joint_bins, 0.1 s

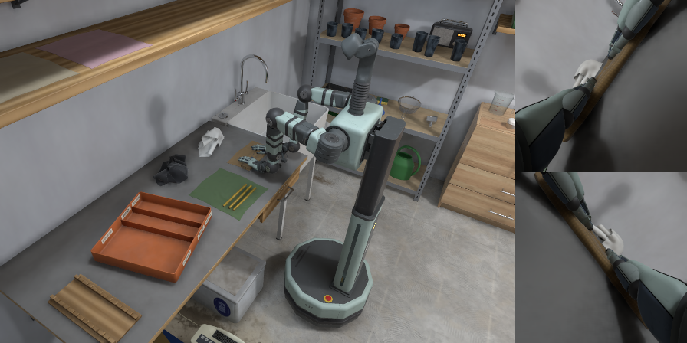R joints 95 -5 16 98 6 65 -11, 527 -62 817, 41 8 -91, 89 19 42, 25, tips 47 87 62, 22 120 81, 4 129 86, -15 122 82. L joints 97 -14 8 99 12 63 7, 524 75 817, 39 -8 -92, -90 19 -40, 24, tips 46 -87 62, 22 -120 82, 3 -128 86, -15 -122 82. Torso joints 795. Base. Camera -305 1377 2039, 41 -67 -62, -84 -54 3

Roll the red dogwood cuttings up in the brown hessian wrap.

128 128 128 126 128 126 128 82 128 128 128 128 128 128 128 128 128 128 128 128 128 128 127 126 127 126 128 83 128 128 128 128 128 128 128 128 128 128 128 128 128 128 128 128
